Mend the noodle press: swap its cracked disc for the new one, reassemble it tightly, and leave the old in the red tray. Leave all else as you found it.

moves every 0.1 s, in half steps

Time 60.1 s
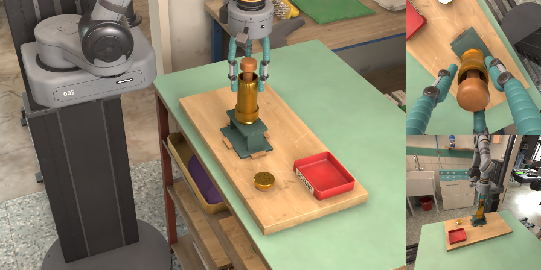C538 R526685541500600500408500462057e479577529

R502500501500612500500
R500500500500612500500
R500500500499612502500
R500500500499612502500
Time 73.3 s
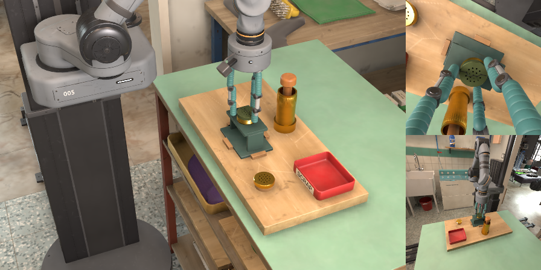C538 R526706541500600500400500501049e491586532

R500500500500500500460
R500500500500500500490
R500500500500500500490
R500494500500500500490
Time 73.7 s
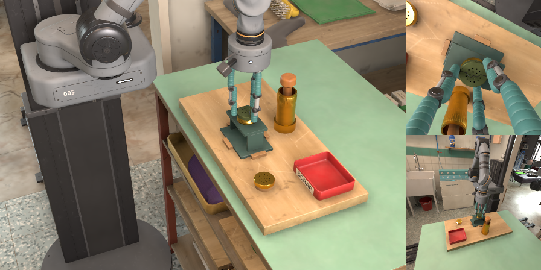C538 R526706541500600500400500501048e491586532

R500482500
R506472494
R517468485
R533474472
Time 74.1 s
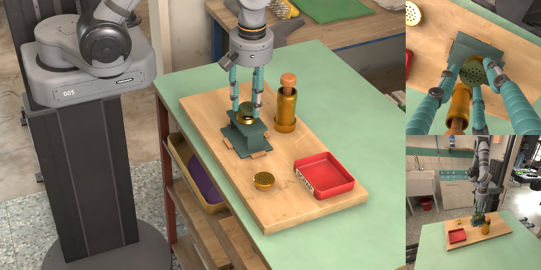C538 R528701540500600500400500501048e488584531

R551488457
R566498445
R576502438
R579504433
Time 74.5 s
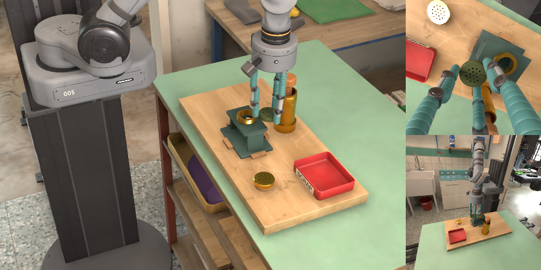C538 R541700528499600500400499501048e496588525

R581504434
R578504434
R573506438
R566508445
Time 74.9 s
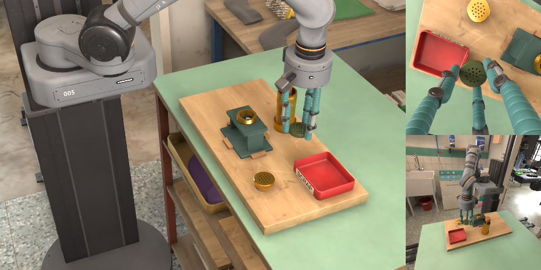C538 R557701514499600500400499501048e506598518

R556512456
R546518464
R538524468
R528530476
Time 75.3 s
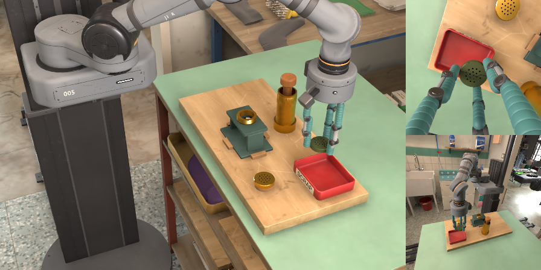C538 R567705505499600500400499501048e514608515

R517536485
R509530494
R504514498
hold
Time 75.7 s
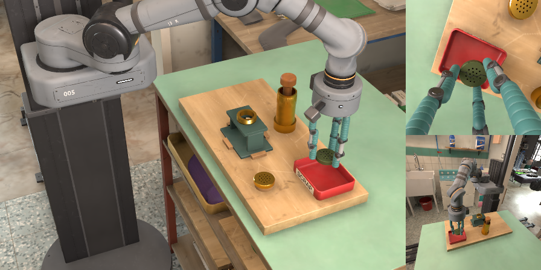C538 R570711503500600500400500501048e516613514

hold
R497518501
R496538499
R496554499
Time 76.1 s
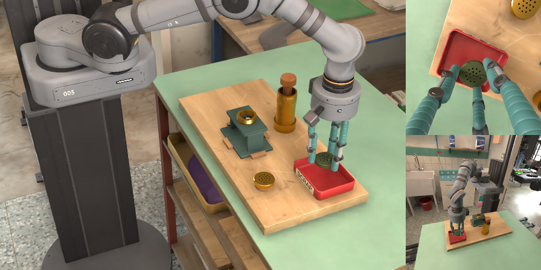C538 R569715503500600500400500501048e517615514

R498554499
R500544500
R500526500
R499510502
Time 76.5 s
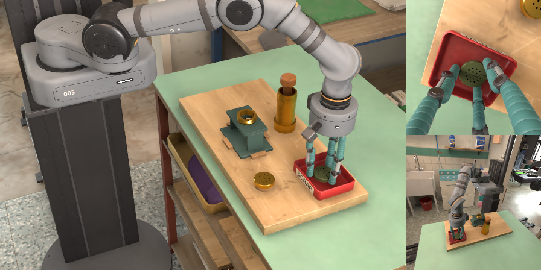C538 R569724503500600500400500501048e519621513

hold
hold
hold
R500502500500500500510
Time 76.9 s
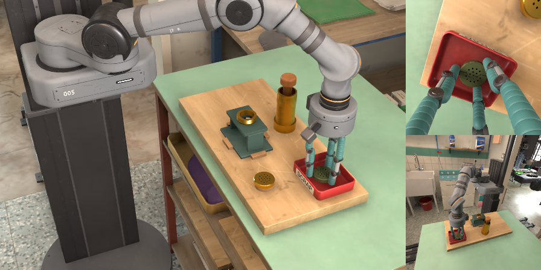C538 R569724503500600500400500501049e519621513

R500502500500500500509
hold
hold
R500482500
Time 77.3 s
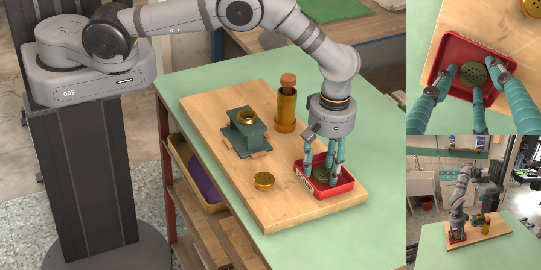C538 R569724503500600500400500501057e519621513

R500452500
R496434499
R489436498
R476448496
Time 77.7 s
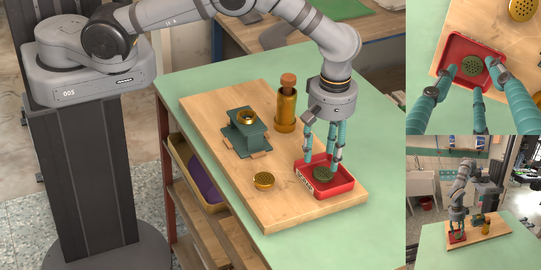C538 R567712503501600500400501501057e516613513

R461462493
R442476490
R424490488
R409496485
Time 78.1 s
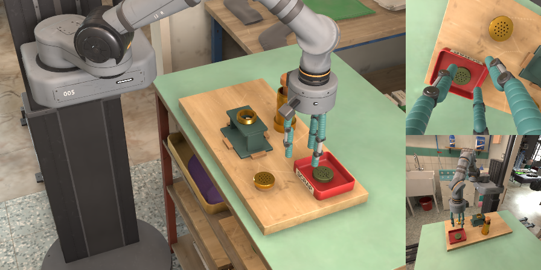C538 R554707501501600499400501501057e507602511

R397498481
R403500483
R421500488
R451502494
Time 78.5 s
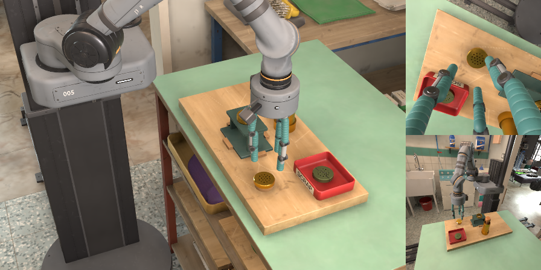C538 R536707498501600499400501501057e494593507

R481502497
hold
hold
hold
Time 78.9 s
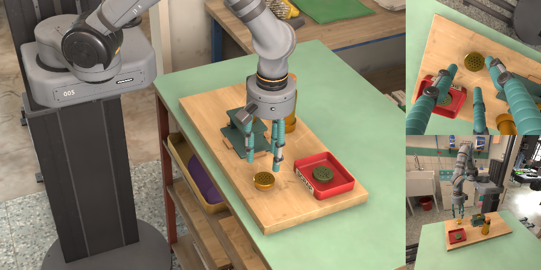C538 R534707498500600500400500501057e493592506

R499520502502500501511
R498542503
R499560502500500500500
R500566500
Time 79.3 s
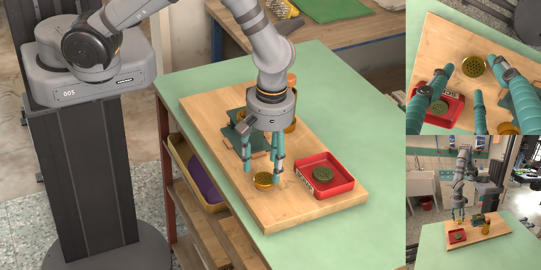C538 R534717498500600500400500501068e497596506

R498554499
R500534500
R500516500
hold
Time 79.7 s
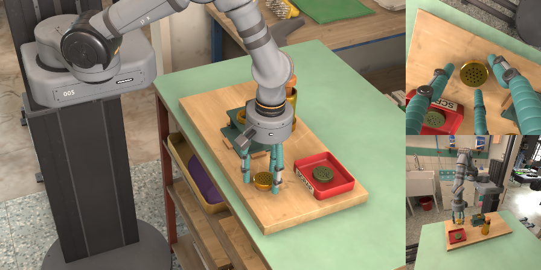C538 R534724498500600500400500501068e501602505

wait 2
R500500500500500500460
R500500500500500500460
R500500500500500500460
R500500500500500500460
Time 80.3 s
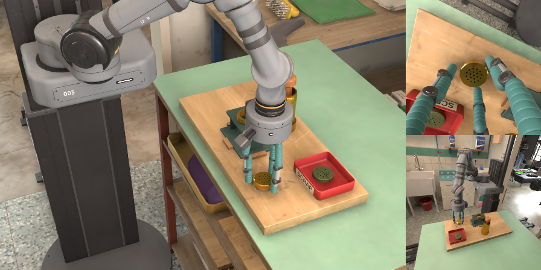C538 R534724498500600500400500501055e501602505

R500500500500500500460
R500500500500500500490
R500500500500500500490
R500500500500500500490
